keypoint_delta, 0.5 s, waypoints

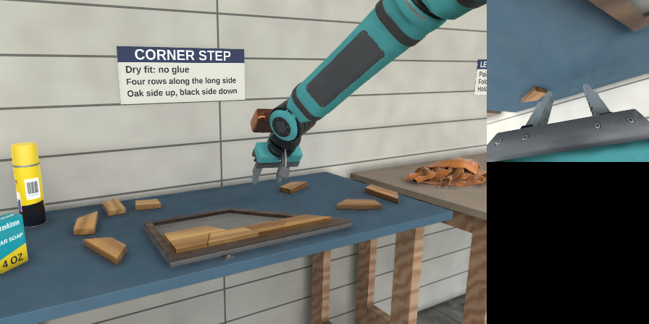R 60 252 1009, -22 76 62, -96 -4 -29, 58. Camera 325, 0 20 98, 100 1 0

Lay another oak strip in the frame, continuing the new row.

R508515576597473487595478571
